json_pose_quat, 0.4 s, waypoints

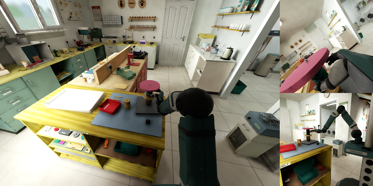R 727 60 1039, 76 63 -19, 64 -77 0, 73, tips 15 3 124, 21 91 125, 4 92 125. Base. Head 0 36. Camera 27 172 1537, 81 0 -59, -1 -100 0
{"arm": {"position": [0.727, 0.060, 1.039], "rotation": [0.215, -0.725, -0.262, -0.600], "gripper": 0.073, "thumb": [0.015, 0.003, 0.124], "index": [0.021, 0.091, 0.125], "middle": [0.004, 0.092, 0.125]}, "base": [0.000, 0.000, 0.000], "head": [-0.005, 0.626]}

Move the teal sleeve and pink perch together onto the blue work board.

{"arm": {"position": [0.759, 0.087, 1.039], "rotation": [0.226, -0.720, -0.276, -0.595], "gripper": 0.060, "thumb": [0.015, 0.010, 0.124], "index": [0.021, 0.083, 0.125], "middle": [0.004, 0.084, 0.125]}}
